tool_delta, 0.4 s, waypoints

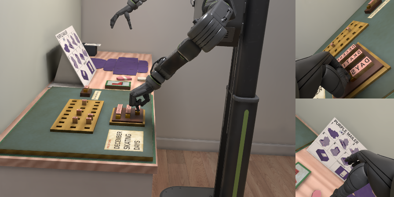R -125 243 2008, 0 100 0, -100 0 0, 81, tips 13 -10 103, 18 89 104, 3 90 105, -11 90 102, -24 88 86. L -11 484 1389, -1 100 0, 100 1 -1, 0, tips 18 -37 67, 15 -37 103, 5 -37 62, -8 -34 56, -18 -33 50. Base. Camera 1343, 2 30 95, 100 -6 0

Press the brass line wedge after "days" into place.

R501501500500500500500 L500501496499500500500t501499501i498489503m500500500r500500500l500500500 B500500500
